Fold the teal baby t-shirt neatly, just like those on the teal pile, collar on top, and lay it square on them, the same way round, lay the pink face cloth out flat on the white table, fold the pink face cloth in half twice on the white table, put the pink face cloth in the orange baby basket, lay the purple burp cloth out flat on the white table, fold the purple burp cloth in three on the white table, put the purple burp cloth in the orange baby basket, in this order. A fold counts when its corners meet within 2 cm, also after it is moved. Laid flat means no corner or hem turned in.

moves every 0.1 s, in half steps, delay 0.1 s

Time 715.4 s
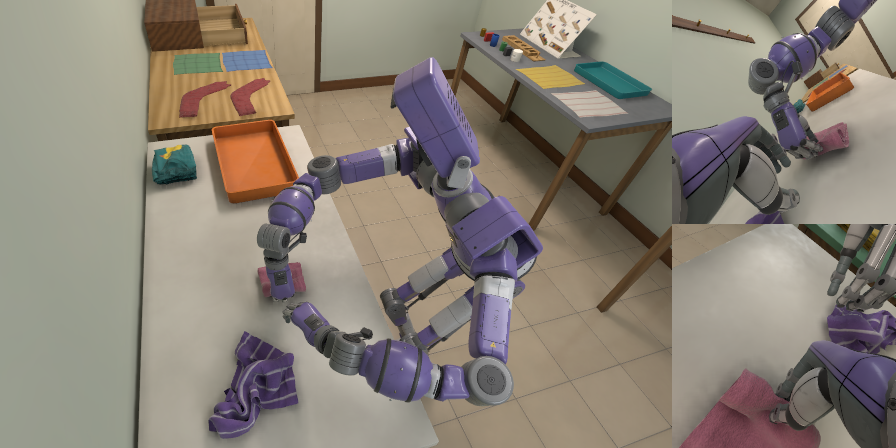C546 R480749420488591540526541413003t516530626i521549625m507548626r487547622e507692488 L495731384469589535558546433030t515476625i521431625m504430625r488431622e594702334

hold
hold
hold
R500502500t503537484i498482491m498491494r500502500 L501500498
R501502498503500499500t501521492i499499498m498502497r499511501 L502498494500502500500
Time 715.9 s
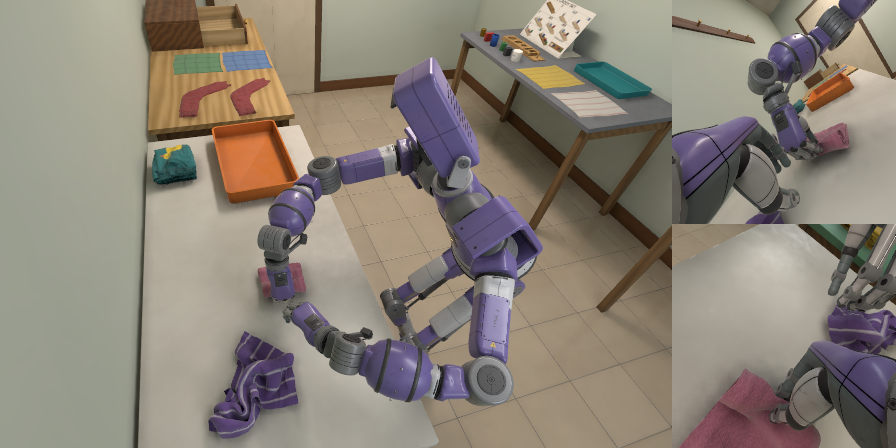C546 R480749420488591540526542413003t515530626i521549625m507548626r487547622e507692487 L495731384469589535558546433030t515476625i521431625m504430625r488431622e594702334

R501502498504500501500t500502498i500512501m499514500r499515500 L504498491498504499500
R501502498504500501500t500495499i500516501m500517500r500515500e499490490 L504498486498504499500
R499502497504502501500t500491500i500517500m500515500r501509499 L505496484497506498500
R499500497503502502500i500511499r501508499 L505496484497506498500
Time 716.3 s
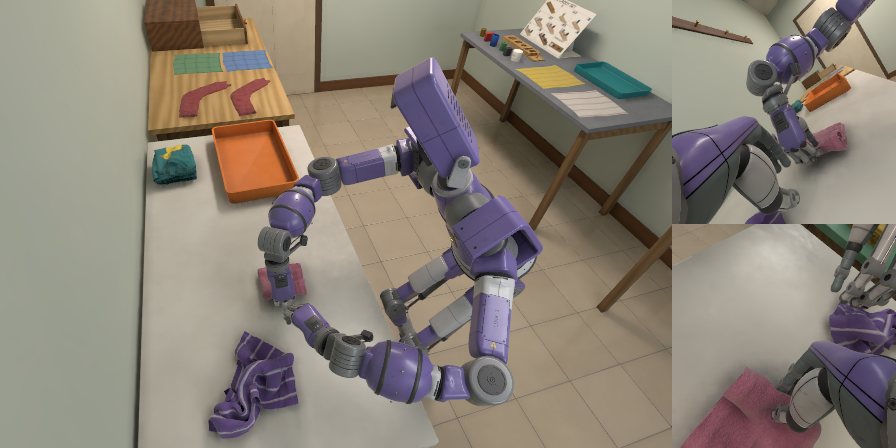C546 R480750420488590542526544414013t515532624i521560626m504560625r487560622e507691486 L496731382471589535557546432030t515476625i521431626m504430625r488431622e594701334

R501500496503500502500t500497500i500503499m500503500 L504496486498506496500
R502500497 L504498486498508496500
R501500496502500501500 L503498488497508498500
R501502496 L505498489497506498500
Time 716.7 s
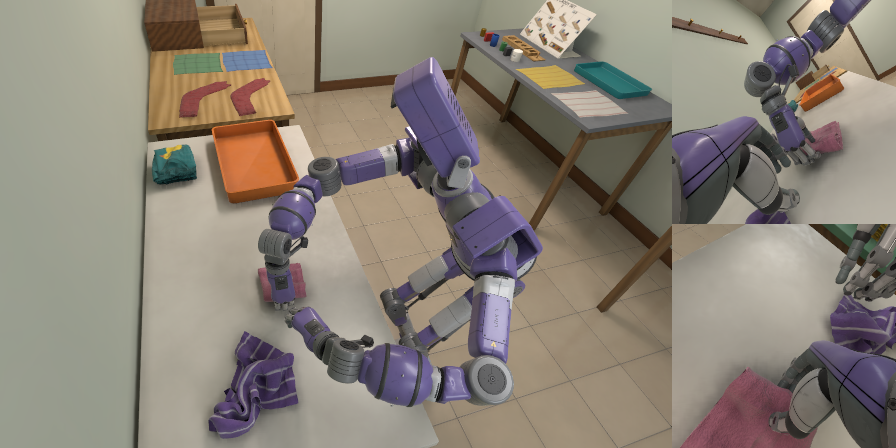C546 R480750419487589544525546415028t515525624i521569625m504568625r488568621e507690484 L497730379474590534555543428030t515476625i521431625m504430625r488431622e593701334

R502500494503500499500 L504498491497506498500
R504500493 L505500489497508498500
R504498491500500500500 L504500491498508499500
R503500488 L503500492498508499500
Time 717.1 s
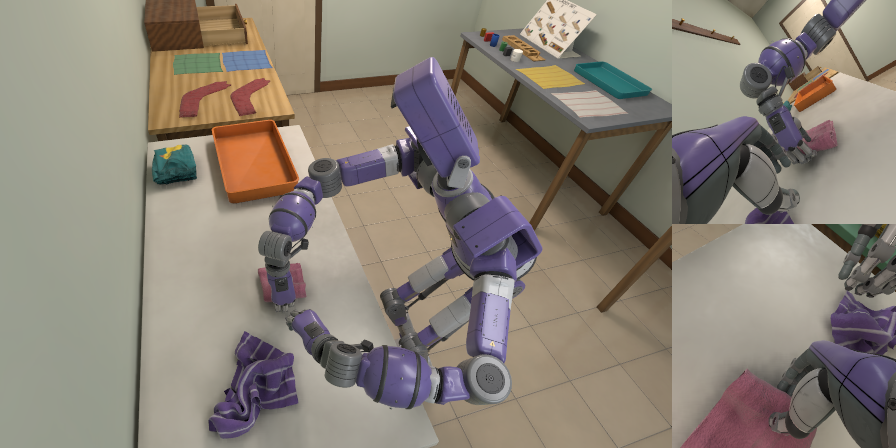C546 R481750418487588545525547415028t515525624i521568625m504568625r488568621e508690482 L498730377477591534551541424030t515476625i521431625m504430625r488431622e592700334

R504500483 L503500492497506498500
R505500482 L504500493497506498500
R506498483 L504500493497506498500
R505496484 L503500495497508498500
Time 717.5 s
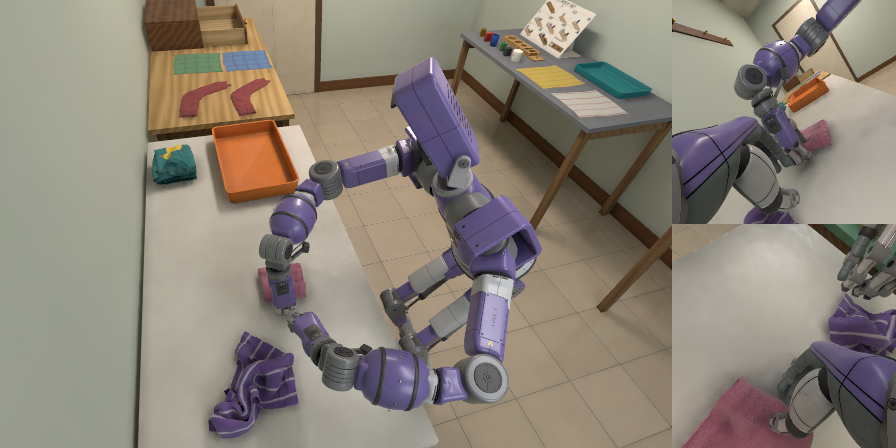C546 R482750415487588545525547415028t515525624i521568625m504568625r488568621e508690479 L499730375480592533548539421030t515476625i521431625m504430625r488431622e590700335

R504496486498500499500 L501500496497508498500
R505494484 L501500496497506498500
R505494484496500499500 L502500497497506498500
R503494488496500499500 L501500498498506499500
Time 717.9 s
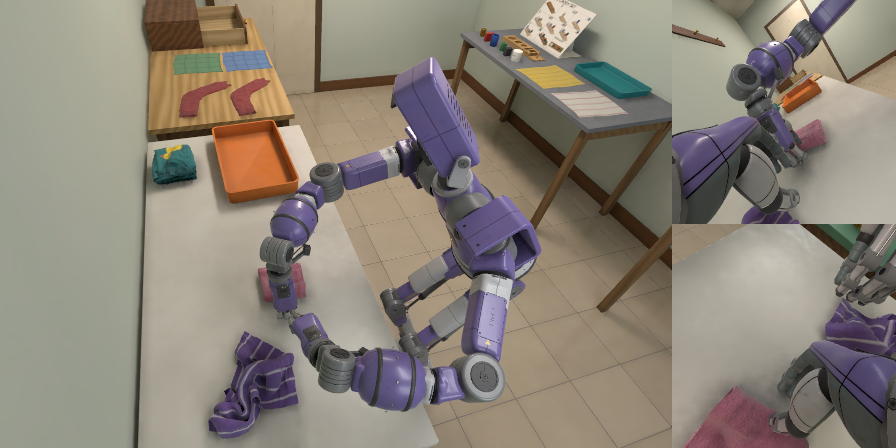C546 R483749412487589544525546415028t515525624i521568625m504568625r488568621e509690477 L499730374483593532544536418030t515476625i521431625m504430625r488431622e588700335

R501496491 L500500500498504499500
R502498494498500499500 L498500499498502499500
R501498496 L501500498
hold
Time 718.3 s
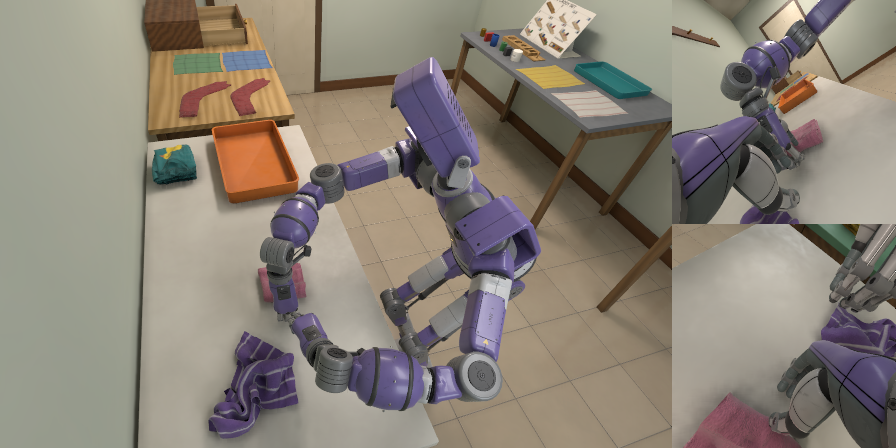C546 R483748409488590542525544414028t515525624i521568625m504568625r488568621e509690476 L500730374485594531542535416030t515476625i521431625m504430625r488431622e587700335

hold
hold
R502490501496500499500t500494500i500506500m500506500r500506500
R501478503491502499500 L499500502498500499500
R498464506488502497500 L499500504496500499500
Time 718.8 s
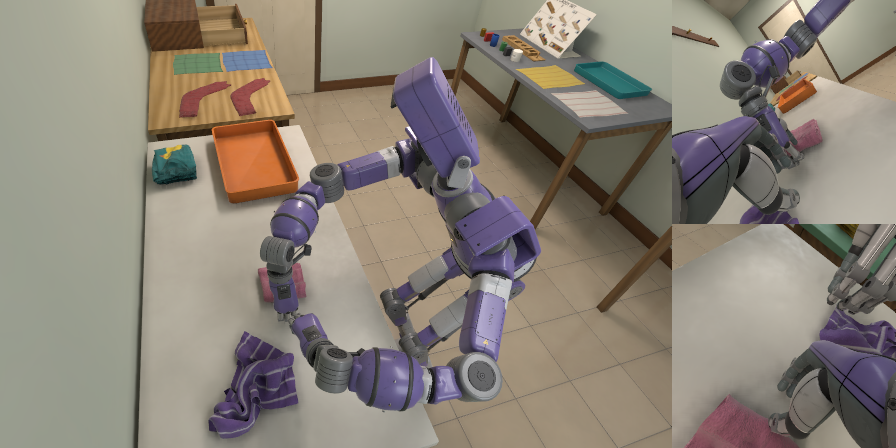C546 R484746409488591541525542413033t515523624i521571625m504571625r488571621e509690476 L500730374485594531542534416030t515476625i521431625m504430625r488431622e587699335

R499460509484504495500 L500502507494502498500
R499462516480506494500 L499502509
R499470523477508495500 L497504515495500497500
R498478537477508495500e490504577 L499506523495500497500
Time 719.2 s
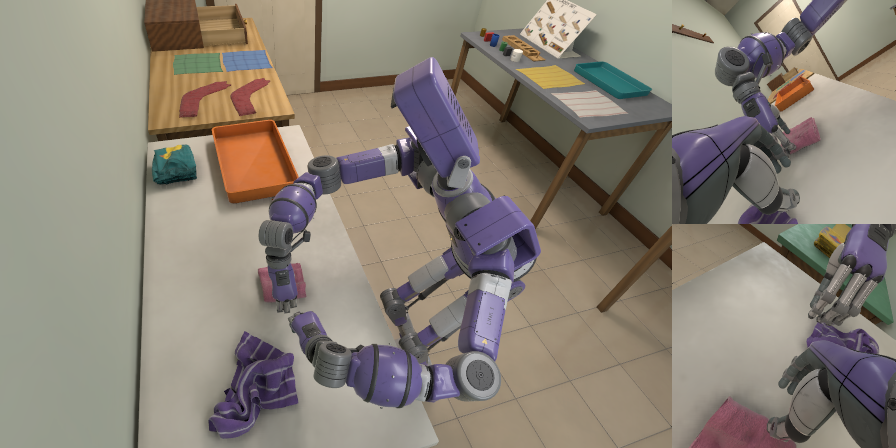C546 R483739411492595529523530408039t515519624i521574625m504574625r488574621e507689484 L500730375486595528542531415030t515476625i521431625m504430625r488431622e586699336

R496484550477510495500 L500506529495500497500
R495488563477510495500 L498506532497500498500
R495492571476510494500 L497508538496500499500
R494494572477510495500 L497510541494500498500e488498504
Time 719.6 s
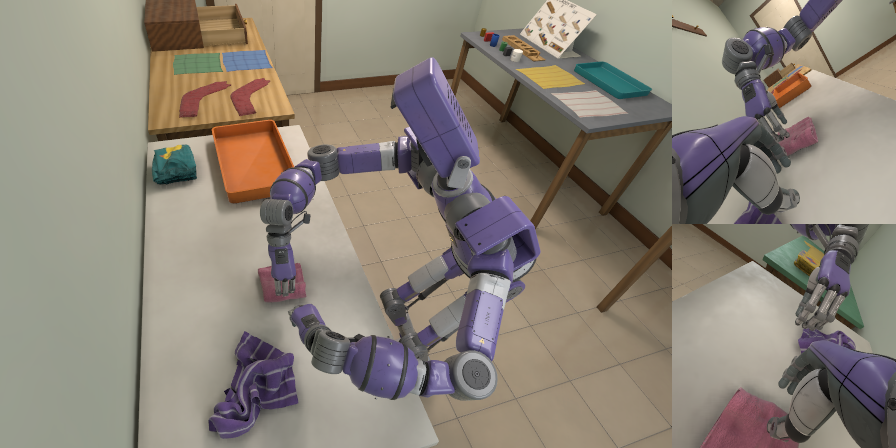C546 R483736421497599513518513403040t515519624i521574625m504574625r488574621e506691503 L499732381488596525543527414030t515476625i521431625m504430625r488431622e585699336

R495496571477512495500 L497512541495500497500e485498505
R498500565478512497500 L496512543497500498500e484500506
R500506559478512497500 L494514546497500498500
R500510555478512497500 L493516548494500498500
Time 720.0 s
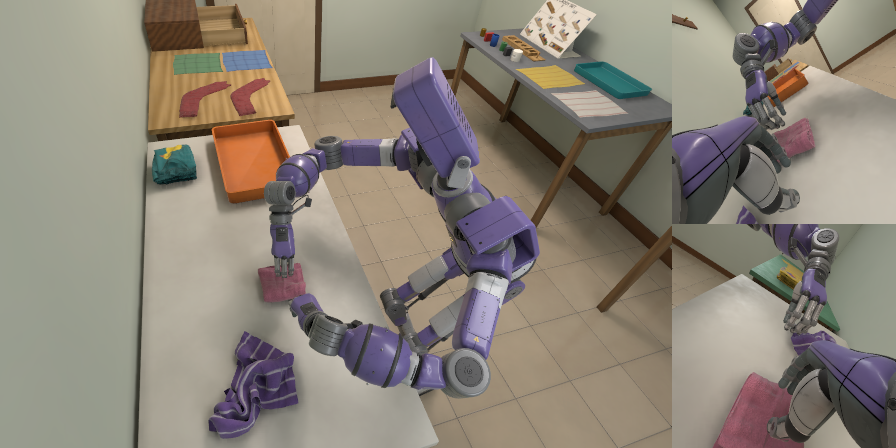C546 R482735435500600496510497401040t515519624i521574625m504574625r488574621e511695523 L499735390490597521543524413030t515476625i521431626m504430625r488431622e582700337

R501516553478512497500 L493518551494500498500
R502518549479512499500 L494518549495500497500
R502518542484510499500 L493516543495500497500
R502514530488508500500 L494514534
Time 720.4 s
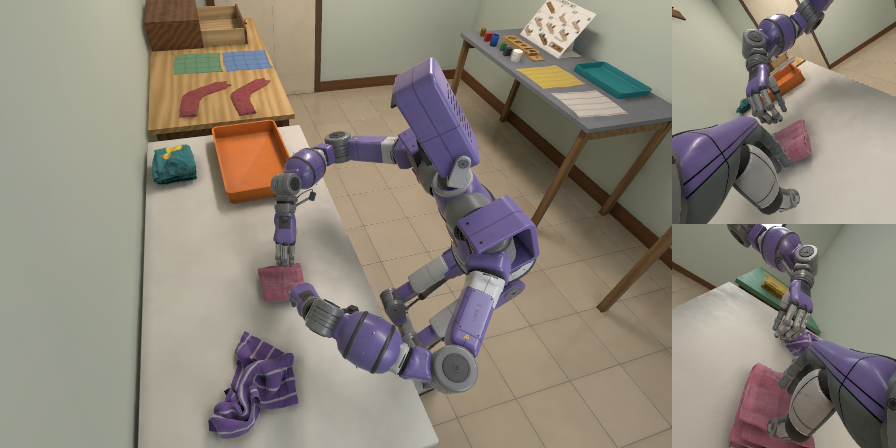C546 R482738445500598481501481402040t515519624i521574625m504574625r488574621e519700538 L497738400492598517543519412030t515476625i521431625m504430625r488431622e577701340

R501510520490506501500 L496510524
R501506510 L500506512498500499500
hold
hold
